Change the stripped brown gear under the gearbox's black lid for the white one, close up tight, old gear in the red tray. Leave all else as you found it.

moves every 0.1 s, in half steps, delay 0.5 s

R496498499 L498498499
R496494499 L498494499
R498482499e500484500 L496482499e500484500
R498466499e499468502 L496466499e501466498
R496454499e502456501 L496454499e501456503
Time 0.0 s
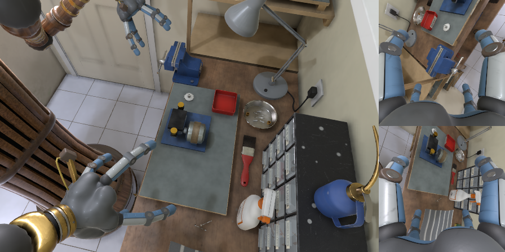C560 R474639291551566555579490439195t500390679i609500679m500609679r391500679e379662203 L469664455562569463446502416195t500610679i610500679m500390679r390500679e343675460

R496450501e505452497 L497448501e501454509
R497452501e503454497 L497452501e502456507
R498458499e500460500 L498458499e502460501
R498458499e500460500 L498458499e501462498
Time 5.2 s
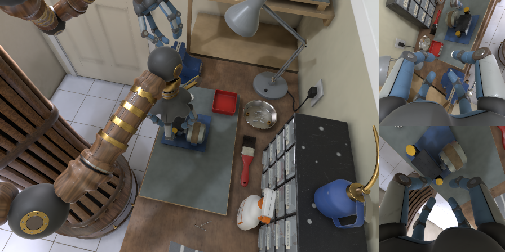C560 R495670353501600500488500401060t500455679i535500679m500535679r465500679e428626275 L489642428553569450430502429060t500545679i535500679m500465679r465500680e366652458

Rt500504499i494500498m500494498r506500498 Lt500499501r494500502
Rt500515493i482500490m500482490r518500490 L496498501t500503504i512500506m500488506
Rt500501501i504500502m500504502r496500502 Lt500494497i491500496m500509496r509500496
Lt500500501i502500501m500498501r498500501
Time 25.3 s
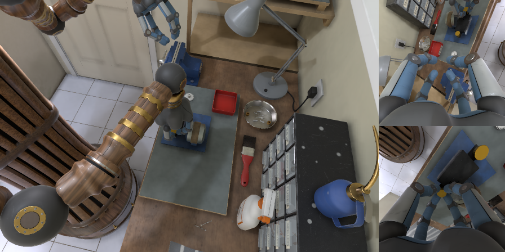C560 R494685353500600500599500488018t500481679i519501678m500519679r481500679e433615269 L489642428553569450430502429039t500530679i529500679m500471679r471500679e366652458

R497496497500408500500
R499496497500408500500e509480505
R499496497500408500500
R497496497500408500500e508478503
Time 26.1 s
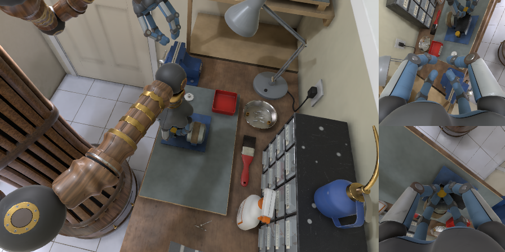C560 R494685354500600500523500597018t500481679i519501678m500519679r481500679e436606267 L489642428553569450430502429039t500530679i529500679m500471679r471500679e366652458

R499498497500408500500e505482504
R499496497500408500500
R499496497500406500500
R499498497500406500500e503488503
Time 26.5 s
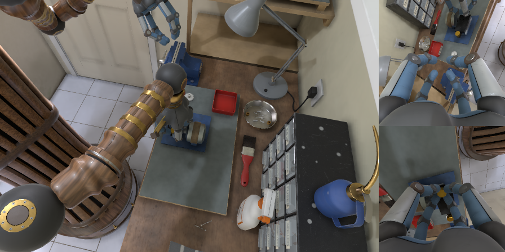C560 R494685353500600500452500588018t500481679i519501678m500519679r481500679e437602266 L489642428553569450430502429039t500530679i529500679m500471679r471500679e366652458

R499498497500408500500
R499496497500412500500e504484506
R498498499500444500500
R498498499501480498500
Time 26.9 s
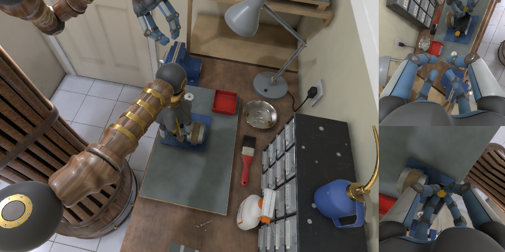C560 R494685353500600500406500535018t500481679i519501678m500519679r481500679e438599266 L489642428553569450430502429039t500530679i529500679m500471679r471500679e366652458

hold
Rt500518490i475495484m501474483r526501484
R498498499498502499500t500515492i478496487m501477486r522501487
Rt500506497i491499496m500491496r509500496
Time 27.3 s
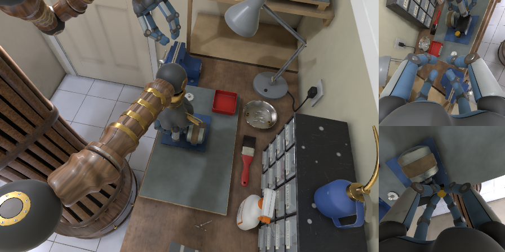C560 R494685353500600500405500469018t500481679i519501678m500519679r481500679e439596266 L489642428553569450430502429039t500530679i529500679m500471679r471500679e366652458

R499498497500502500500t500499500i500501500m500501500r499500500
R499498497500508500500i501500500m500501500
R496498499500516500500t500498499i502500499m500501499r499500499
R496500499500532500500t500498499i502500499m500501499r499500499
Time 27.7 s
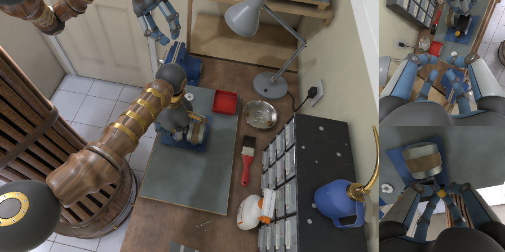C560 R494685353500600501406500465018t500481679i519501678m500519679r481500679e439596266 L489642427553569450430502429039t500530679i529500679m500471679r471500679e366652458

R498500499500548500500t500496499i505500499m500504499r496499499
R498498499500568500500i504499500m500505500
R496498501500584500500i503499501
R496498501500592500500
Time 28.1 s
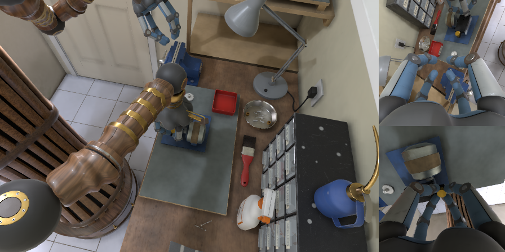C560 R494685353500600500405500470023t500479679i520501679m500521679r478501680e439596266 L489642428553569450430502429039t500530679i529500679m500471679r471500679e366652458

R496498499498592499500m500501500
R496498499498592499500m500499500
R497498501500592500500m500499500e496514505
R497498501500592500500
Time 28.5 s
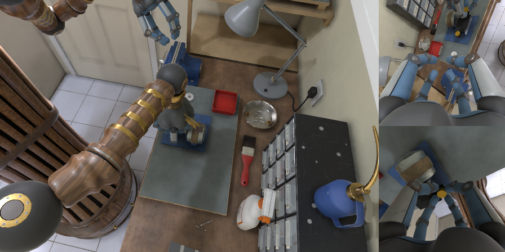C560 R494685353500600500401500513030t500475678i524501678m500525679r475500679e438600266 L489642427553569450430502429039t500530679i529500679m500471679r471500679e366652458

R498498499500594500500
R496498499501594498500e496516505
R496500499498592499500
R498498499500592500500
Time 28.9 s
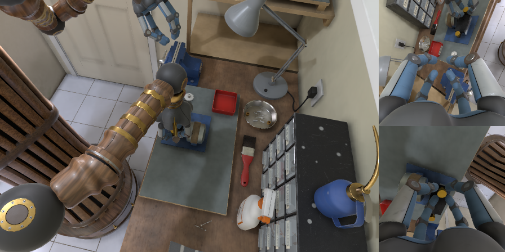C560 R494685353500600500434500575032t500475678i525500679m500526679r474500679e436604267 L489642428553569450430502429039t500530679i529500679m500471679r471500679e366652458

R496498501500592500500e494518506
R496498499500592500500
R498498499500592500500
R496500499500594500500e494520511
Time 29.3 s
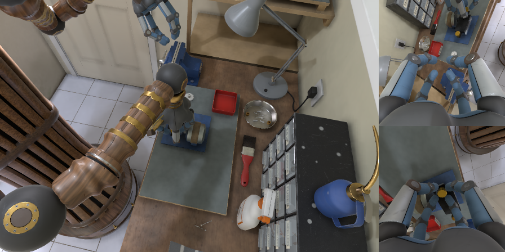C560 R494685353500600500501500600031t500475678i525500679m500525679r474500679e435608267 L489642428553569450430502429039t500530679i529500679m500471679r471500679e366652458

R496498501501596498500
R496498501501596498500e494520511
R496500501500596500500t500500501
R498498499500598500500
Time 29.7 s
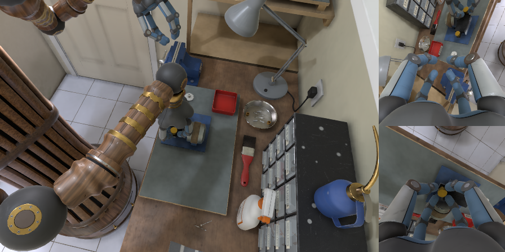C560 R494685353500600500567500575031t500475678i525500679m500525679r474500679e433613268 L489642428553569450430502429039t500530679i529500679m500471679r471500679e366652458

R496498499500598500500e493522515
R496498499500596500500
R498498499500596500500
R498500499498596499500e490522518
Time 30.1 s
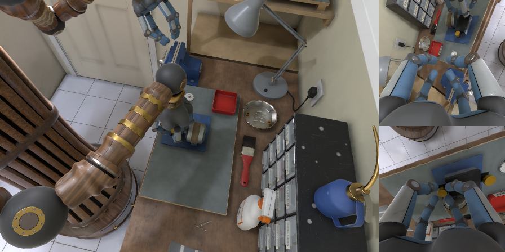C560 R494685353500600500600500510031t500474678i525500679m500525679r474500679e432618269 L489642428553569450430502429039t500530679i529500679m500471679r471500679e366652458

R496500499498596499500
R496498501501596498500
R496498501501596498500e490522518
R496498499498592499500
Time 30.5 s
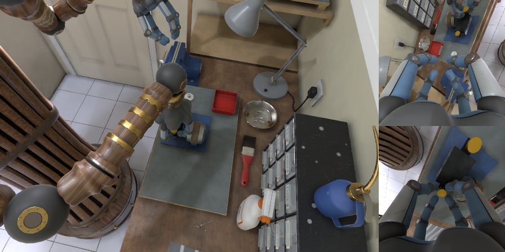C560 R494685353500600500579501438031t500474679i525500679m500525679r474500679e429624272 L489642428553569450430502429039t500530679i529500679m500471679r471500679e366652458

R498498499498560499500
hold
R498498499501502498500
hold
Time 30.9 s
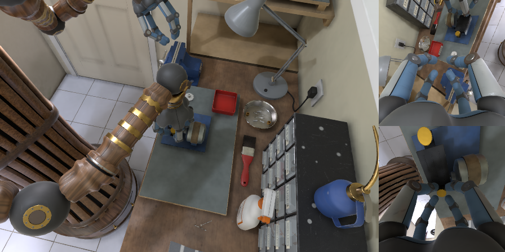C560 R494685353500600501515501401031t500474679i525500679m500525679r474500679e426630275 L489642428553569450430502429039t500530679i529500679m500471679r471500679e366652458

Rt500503500i498500500m500498500r502500500
R496498499t500506500i495500500m500495500r504500500
R495496496500498500500i495500500r504500500
Rt500506500i495500500m500495500r505500500
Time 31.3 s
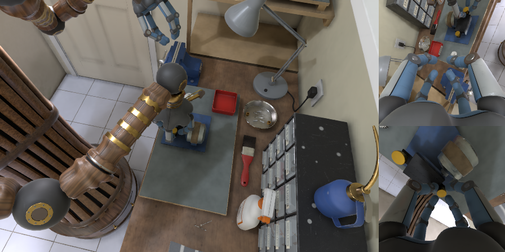C560 R494685353500600500479500402031t500474679i525500679m500525679r474500679e425632277 L489642428553569450430502429039t500530679i529500679m500471679r471500679e366652458

R496498499500498500500t500501499i494500500m500495500r505500500
R496500499500494500500i499500499m500495500r505500500
R496500499500486500500t500507497i494500497m500495498r505500498
R496500499500470500500t500516493i484500491m500485491r515500491
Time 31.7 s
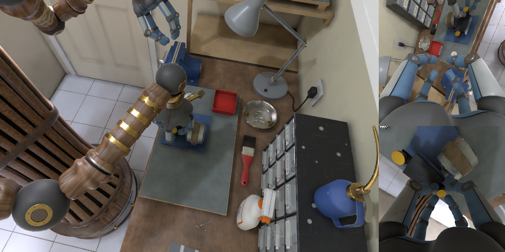C560 R494685353500600500480500402025t500478680i523500679m500523679r476500679e425632276 L489642427553569450430502429039t500530679i529500679m500471679r471500679e366652458

R498498499500454500500t500522488i474499484m500476484r525500484e513476492
R498498499498432499500t500524486i470499481m500472481r527500482e529446476
R497498497500412500500e530440472
R497496497500404500500t500522487
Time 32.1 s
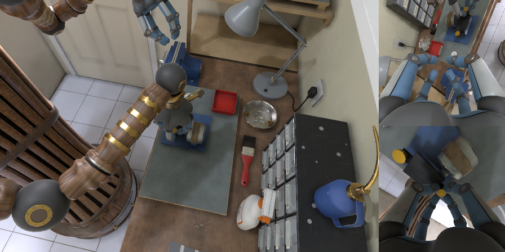C560 R494685353500600500484500401022t500477680i520500680m500519680r479500680e425632276 L489642428553569450430502429039t500530679i529500679m500471679r471500679e366652458

R497496497500402500500e514468490
R497496497500402500500
R495496496499402502500e512472496
R495496496499402502500
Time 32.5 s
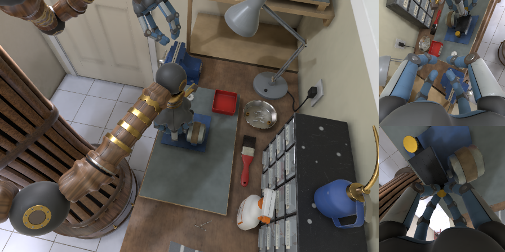C560 R494685353500600499527499404018t500480679i519501679m500518679r481501678e429623271 L489642428553569450430502429039t500530679i529500679m500471679r471500679e366652458

R497496497500402500500e511472497
R495496496500402500500i471497482r526498483
R495496496500404500500e511474499
R497496497500406500500
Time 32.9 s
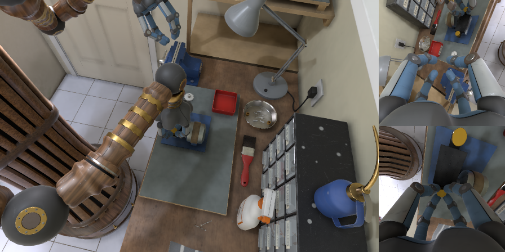C560 R494685353501600500586500448018t500480679i519501679m500518679r481501678e432617269 L489642428553569450430502429039t500530679i529500679m500471679r471500679e366652458

R497498497498408499500e510474501
R496496494498408499500
R497496495500406500500
R497498495500406500500e508480503
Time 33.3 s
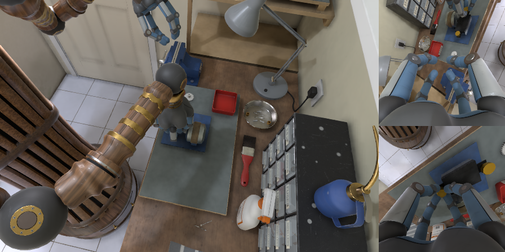C560 R494685353500600500598500521018t500481679i519502679m500519679r481501678e434612267 L489642428553569450430502429039t500530679i529500679m500471679r471500679e366652458

R497498495498406499500
R497498495498406499500t500521488i471496481m501471480r527497482
R497498495500408500500e508480503
R497498495500408500500
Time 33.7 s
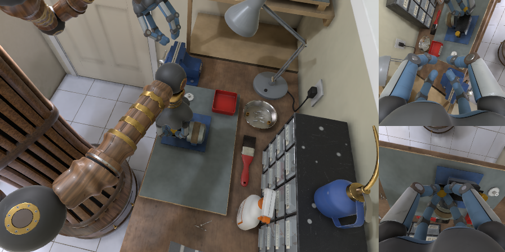C560 R494685353500600500559500581018t500481679i519502679m500519679r481501678e435607266 L489642428553569450430502429039t500530679i529500679m500471679r471500679e366652458

R497496495500406500500
R497496495500406500500e505482504
R497498495498408499500i472495482
R497498495499408497500
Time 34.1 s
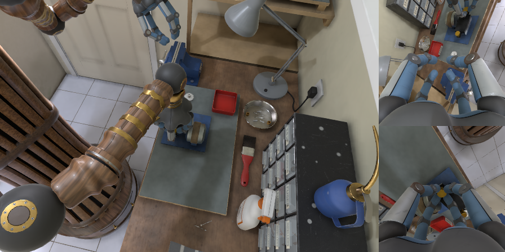C560 R494685353500600500490500600018t500481679i518502679m500519679r481501678e437603266 L489642428553569450430502429039t500530679i529500679m500471679r471500679e366652458

R497498495500406500500e505484504
R497498495500406500500
R499498497500408500500
R499498497500408500500e503490505
